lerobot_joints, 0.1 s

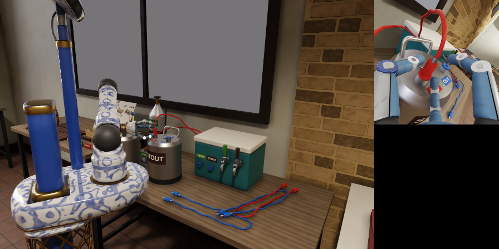R joints -78 55 4 95 99 -97 58, 371 396 315, 94 -35 -2, -35 -94 4, 49, tips 0 -32 145, 27 15 146, -32 13 146. Torso joints 576. Base. Camera -76 -1045 752, 41 87 -26, 91 -42 1
{"j1.pos": -78.3, "j2.pos": 54.7, "j3.pos": 3.7, "j4.pos": 95.2, "j5.pos": 98.5, "j6.pos": -97.3, "j7.pos": 58.4, "grip.pos": 35, "thumb_x.pos": 0.0, "thumb_y.pos": -32.3, "thumb_z.pos": 145.3, "index_x.pos": 26.9, "index_y.pos": 14.7, "index_z.pos": 146.4, "middle_x.pos": -32.4, "middle_y.pos": 13.2, "middle_z.pos": 145.8, "t1.pos": 575.8, "forward.pos": 0.0, "left.pos": 0.0, "turn_left.pos": 0.0}

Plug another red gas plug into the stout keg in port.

{"j1.pos": -79.6, "j2.pos": 52.6, "j3.pos": 5.6, "j4.pos": 94.8, "j5.pos": 102.8, "j6.pos": -100.2, "j7.pos": 57.3, "grip.pos": 33, "thumb_x.pos": 0.0, "thumb_y.pos": -30.8, "thumb_z.pos": 146.1, "index_x.pos": 26.0, "index_y.pos": 14.9, "index_z.pos": 146.8, "middle_x.pos": -28.2, "middle_y.pos": 14.8, "middle_z.pos": 146.3, "t1.pos": 575.9, "forward.pos": 0.1, "left.pos": 0.0, "turn_left.pos": 0.0}
